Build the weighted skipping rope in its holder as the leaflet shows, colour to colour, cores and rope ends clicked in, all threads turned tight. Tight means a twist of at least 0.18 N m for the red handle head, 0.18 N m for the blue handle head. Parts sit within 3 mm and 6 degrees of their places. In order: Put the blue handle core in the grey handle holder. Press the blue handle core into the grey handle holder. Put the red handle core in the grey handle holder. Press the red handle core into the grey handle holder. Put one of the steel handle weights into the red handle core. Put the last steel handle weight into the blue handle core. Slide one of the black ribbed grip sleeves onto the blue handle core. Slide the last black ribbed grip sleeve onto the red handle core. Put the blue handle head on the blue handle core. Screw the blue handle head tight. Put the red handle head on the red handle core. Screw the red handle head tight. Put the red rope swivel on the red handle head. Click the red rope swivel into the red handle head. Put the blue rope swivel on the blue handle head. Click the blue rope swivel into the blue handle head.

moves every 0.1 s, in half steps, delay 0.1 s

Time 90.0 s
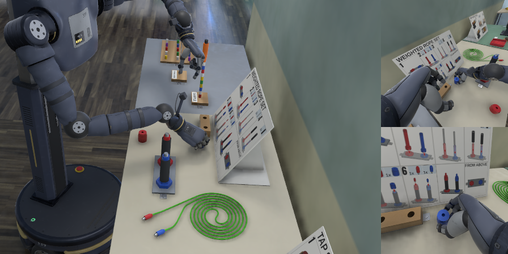C534 R534742579528584547586500448016t515524624i515568625m506544569r490540561l479539555e423705540 L517690619476588459414500551032t514486624i515421626m506457574r490460566l478461560e481638727

R489434480500492500500
R479424461500486500500m500500497r500501497l500500498
R469432440500480500500
R460446425500476500500m500500497r500501498l500500498e472468405
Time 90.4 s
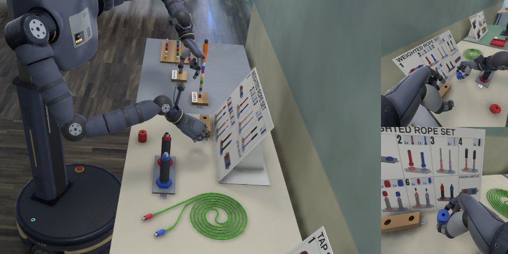C534 R530728572524584549590500456016t515524624i515568625m506544566r490541558l479540553e422701529 L517690619476588459414500551032t514486624i515421626m506457574r490460566l478461560e481638727

R454454415500476500500e464460401
R453458415500474500500m500501498r500501498l500501499
R453458415499474502500
R454456415501474502500
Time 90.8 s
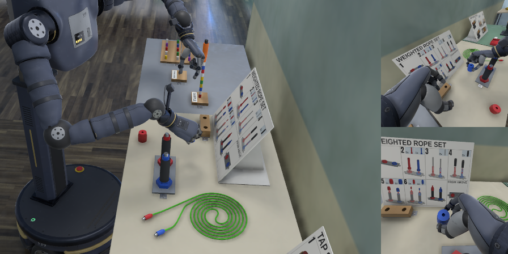C534 R518718552514585552597500475017t515525624i515568625m506545563r490542556l478541551e414693510 L517690619476588459414500551032t514486624i515421626m506457574r490460566l478461560e481638727

R454456415502474501500
R454458415500474500500
R454458415500474500500
R454458415500476500500
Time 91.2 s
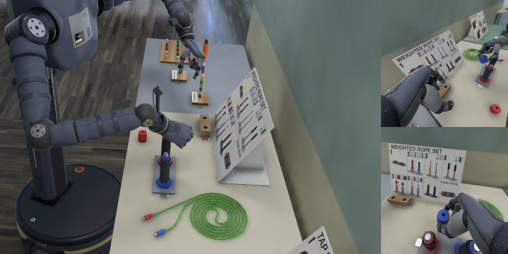C534 R510710537505585553600500491017t515525624i515568625m506545563r490542556l478541551e405683497 L517690619476588459414500551032t514486624i515421626m506457574r490460566l478461560e481638727

R455458420500478500500
R460464427500480500500
R472486449501486502500
R484508473501492502500
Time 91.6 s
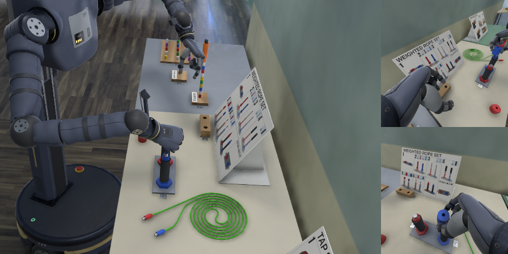C534 R501704522498585553600500505017t515525624i515568625m506545563r490542556l478541551e400677491 L517690619476588459414500551032t514486624i515421626m506457574r490460566l478461560e481638727

R495512488
R497508495
R498502499
hold
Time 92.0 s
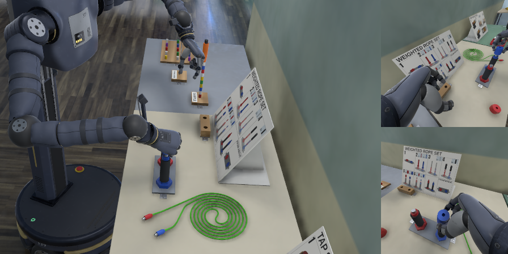C534 R500705520496584554600500506017t515525624i515568625m506545563r490542556l478541551e399677491 L517690619476588459414500551032t514486624i515421626m506457574r490460566l478461560e481638727

hold
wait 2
R499504502499500498500
R498508501
R498512501
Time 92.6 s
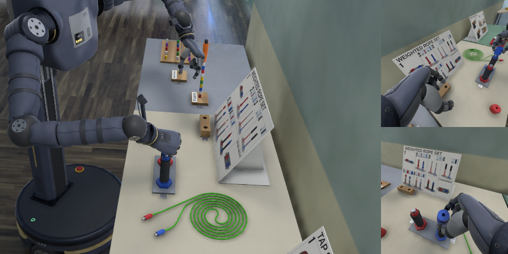C534 R500706520497585553600499506017t515525624i515568625m506545563r490542556l478541551e399677491 L517690619476588459414500551032t514486624i515421626m506457574r490460566l478461560e481638727

R500514500
R500516500
R500516500
R500514500
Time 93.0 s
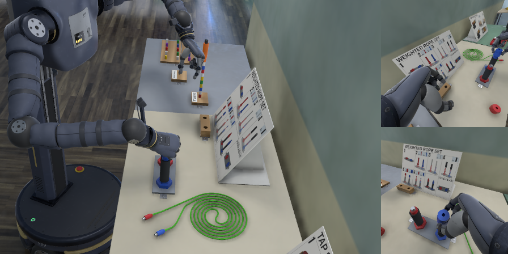C534 R500709520497585553600499506017t515525624i515568625m506545563r490542556l478541551e398678492 L517690619476588459414500551032t514486624i515421626m506457574r490460566l478461560e481638727

R498514499
hold
R500504500
R500502500
